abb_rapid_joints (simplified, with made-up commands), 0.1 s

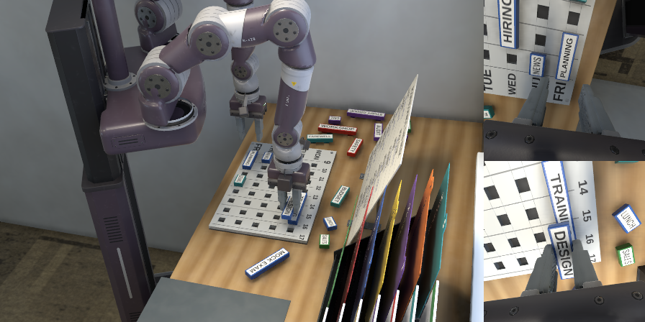R joints 16 51 17 122 3 -10 97, 323 -269 56, 0 -1 -100, 89 -45 0, 24. L joints -36 22 56 102 7 0 93, 270 39 77, 0 0 -100, -90 43 0, 42. Torso joints 816. Base. Camera 115 -1491 1106, 6 81 -59, 99 -14 -8
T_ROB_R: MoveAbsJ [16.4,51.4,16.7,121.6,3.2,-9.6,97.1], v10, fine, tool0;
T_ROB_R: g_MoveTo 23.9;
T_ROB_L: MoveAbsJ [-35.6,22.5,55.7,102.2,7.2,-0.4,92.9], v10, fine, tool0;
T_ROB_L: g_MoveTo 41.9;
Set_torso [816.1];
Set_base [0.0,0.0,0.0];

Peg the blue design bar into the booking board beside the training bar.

T_ROB_R: MoveAbsJ [6.7,51.1,18.7,122.8,0.1,-12.7,108.9], v400, fine, tool0;
T_ROB_R: g_MoveTo 0.0;
T_ROB_L: MoveAbsJ [-35.6,22.5,55.6,102.2,7.2,-0.4,92.9], v10, fine, tool0;
